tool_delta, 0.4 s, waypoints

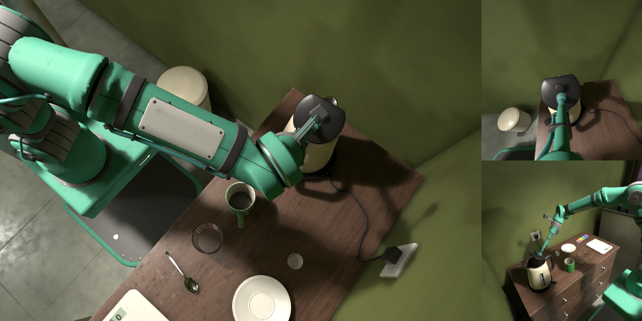R 166 705 328, 40 73 56, 81 0 -59, 0. Camera 952, 0 95 33, 100 0 0

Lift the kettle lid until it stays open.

R498500489500534500500
